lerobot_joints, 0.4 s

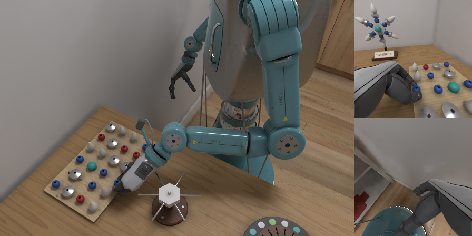R joints -19 26 -15 72 82 -28 3, 195 -227 562, -16 77 -61, 78 -28 -56, 96, tips 15 -12 123, 21 106 124, 4 106 125. L joints -10 23 -1 112 -12 -53 98, 449 358 785, 55 -27 -79, -44 -90 0, 8, tips 15 -29 124, 16 -60 126, 6 -44 72. Torso joints 317. Base. Camera 333 858 1598, -7 -67 -74, -99 10 0
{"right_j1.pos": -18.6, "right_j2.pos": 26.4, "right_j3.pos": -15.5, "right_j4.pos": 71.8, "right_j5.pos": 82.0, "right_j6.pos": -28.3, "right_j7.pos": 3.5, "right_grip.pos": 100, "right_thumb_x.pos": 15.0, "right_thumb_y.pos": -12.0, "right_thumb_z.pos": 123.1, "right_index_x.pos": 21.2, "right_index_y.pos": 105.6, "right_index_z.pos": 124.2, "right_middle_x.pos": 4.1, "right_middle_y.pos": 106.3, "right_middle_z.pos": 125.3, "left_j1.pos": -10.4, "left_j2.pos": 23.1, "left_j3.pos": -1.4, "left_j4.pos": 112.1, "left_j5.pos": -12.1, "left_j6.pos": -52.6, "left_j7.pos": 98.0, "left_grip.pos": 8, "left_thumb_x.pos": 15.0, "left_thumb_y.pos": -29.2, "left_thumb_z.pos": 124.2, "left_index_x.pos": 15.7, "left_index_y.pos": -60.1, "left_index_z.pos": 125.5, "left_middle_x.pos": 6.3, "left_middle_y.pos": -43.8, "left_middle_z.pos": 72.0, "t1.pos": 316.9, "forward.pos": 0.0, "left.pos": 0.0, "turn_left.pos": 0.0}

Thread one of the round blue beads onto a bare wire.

{"right_j1.pos": -18.6, "right_j2.pos": 26.4, "right_j3.pos": -15.5, "right_j4.pos": 71.8, "right_j5.pos": 82.0, "right_j6.pos": -28.3, "right_j7.pos": 3.5, "right_grip.pos": 100, "right_thumb_x.pos": 15.0, "right_thumb_y.pos": -12.0, "right_thumb_z.pos": 123.1, "right_index_x.pos": 21.2, "right_index_y.pos": 105.6, "right_index_z.pos": 124.3, "right_middle_x.pos": 4.0, "right_middle_y.pos": 106.3, "right_middle_z.pos": 125.3, "left_j1.pos": -10.4, "left_j2.pos": 23.4, "left_j3.pos": -1.1, "left_j4.pos": 113.7, "left_j5.pos": -11.4, "left_j6.pos": -54.1, "left_j7.pos": 97.5, "left_grip.pos": 0, "left_thumb_x.pos": 15.9, "left_thumb_y.pos": -41.2, "left_thumb_z.pos": 120.7, "left_index_x.pos": 17.4, "left_index_y.pos": -49.0, "left_index_z.pos": 121.6, "left_middle_x.pos": 6.3, "left_middle_y.pos": -44.0, "left_middle_z.pos": 67.4, "t1.pos": 316.9, "forward.pos": -0.1, "left.pos": 0.0, "turn_left.pos": 0.0}
